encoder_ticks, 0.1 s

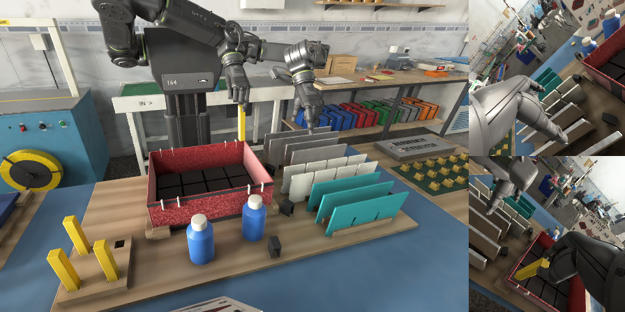R joints 121 -2 -104 107 82 -77 113, 401 126 247, -4 4 -100, 100 -2 -4, 6, tips 13 25 104, 15 51 106, 6 38 53, -8 35 47, -17 32 45. L joints 75 73 -70 123 61 -73 52, 494 284 208, 0 0 -100, -100 0 0, 61, tips 13 11 103, 13 -89 104, 5 -37 62, -8 -34 56, -18 -33 50. Torso joints 729. Base. Camera 1034 -86 482, -82 25 -52, 28 96 1
3427,2020,869,3269,2980,1170,3336,6,13,25,104,15,51,106,6,38,53,-8,35,47,-17,32,45,2903,2878,1254,3449,2743,1213,2638,61,13,11,103,13,-89,104,5,-37,62,-8,-34,56,-18,-33,50,729,0,0,2048

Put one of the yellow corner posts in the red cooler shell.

3341,1983,836,3278,2885,1141,3411,0,14,39,100,15,37,101,6,38,53,-8,34,48,-16,32,45,2902,2878,1253,3449,2742,1215,2638,61,13,10,103,13,-89,104,5,-36,63,-9,-34,56,-18,-33,50,730,0,0,2048
